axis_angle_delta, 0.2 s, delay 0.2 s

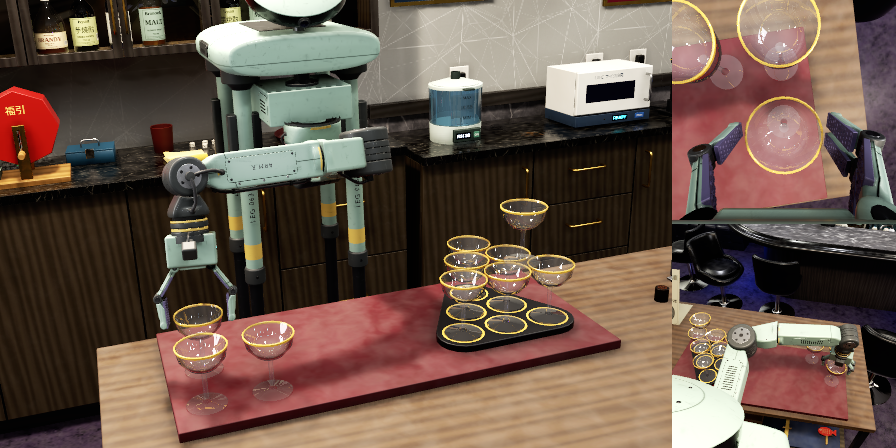R 710 -356 121, 25 -4 -97, -16 -99 0, 100. Base. Camera 1957 -476 714, -90 27 -33, 30 95 -5

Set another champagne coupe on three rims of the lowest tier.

position: 0.0 0.0 0.0; rotation: -0.03 -0.08 -1.00 0.1; gripper: 7.8
base: 0.0 0.0 0.0
